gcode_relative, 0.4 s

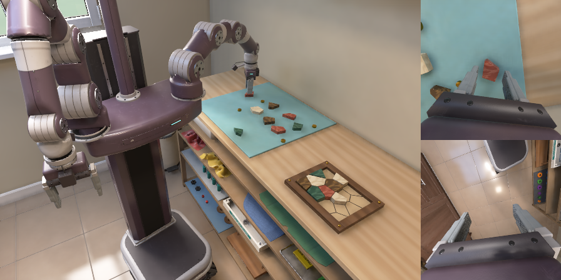R 246 -301 1068, 0 0 -100, 26 96 0, 94. L -120 696 910, 0 0 -100, -80 60 0, 55. Base. Camera 886 -336 1645, -64 48 -60, 62 79 -2

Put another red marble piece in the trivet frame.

T2 G91 G1 X0.4 Y-0.2 Z-15.6
